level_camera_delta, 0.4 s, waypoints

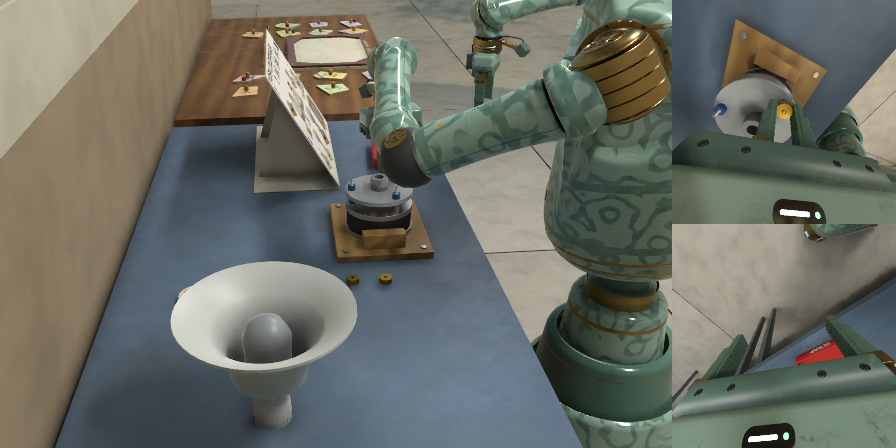R 344 552 1634, 0 100 0, -36 0 -93, 110. L 97 566 1283, 0 100 0, 96 0 29, 20. Base. Camera 688, -1 47 88, 100 1 0

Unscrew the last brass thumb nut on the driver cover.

R500500500 L499499499500391500481 B500500500
